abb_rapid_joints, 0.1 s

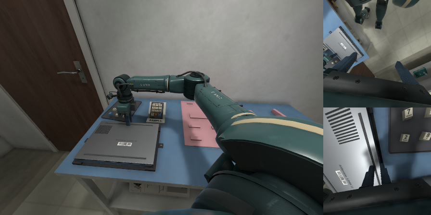R joints 88 36 -92 75 -85 87 -7, 542 -210 43, -8 8 -99, 71 -70 -11, 18. L joints 157 36 -112 99 145 -104 59, 316 157 399, 0 0 -100, 0 100 0, 110. Torso joints 324. Base. Head -40 36. Camera 97 -56 448, 62 -52 -58, -64 -77 0
T_ROB_R: MoveAbsJ [88.0,36.4,-92.2,74.8,-84.6,87.0,-7.4], vmax, fine, tool0;
T_ROB_R: g_MoveTo 17.7;
T_ROB_L: MoveAbsJ [157.2,36.2,-111.7,98.5,144.6,-104.3,58.9], vmax, fine, tool0;
T_ROB_L: g_MoveTo 110.0;
Set_torso [323.8];
Set_base [0.0,0.0,0.0];
Set_head [-39.9,35.5];

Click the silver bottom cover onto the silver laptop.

T_ROB_R: MoveAbsJ [87.6,36.3,-92.2,74.7,-84.4,86.8,-7.5], vmax, fine, tool0;
T_ROB_R: g_MoveTo 0.0;
